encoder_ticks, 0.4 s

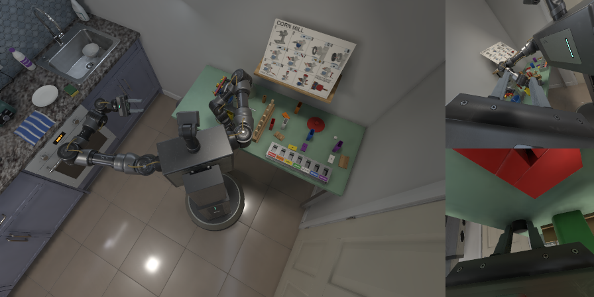R joints 92 21 -131 129 -71 21 -20, 226 -289 17, -61 -36 -70, 50 -86 0, 31. L joints 118 70 -119 115 22 64 -120, 394 223 431, -32 -95 0, -64 21 -74, 41. Torso joints 746. Base. Camera -421 -53 1489, 38 -7 -92, -29 -96 -5
3098,2290,561,3517,1242,2284,1821,31,3393,2842,690,3355,2299,2781,679,41,746,0,0,2048

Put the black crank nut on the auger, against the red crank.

3101,2294,562,3517,1242,2288,1823,0,3393,2842,690,3354,2300,2781,679,41,746,0,0,2048
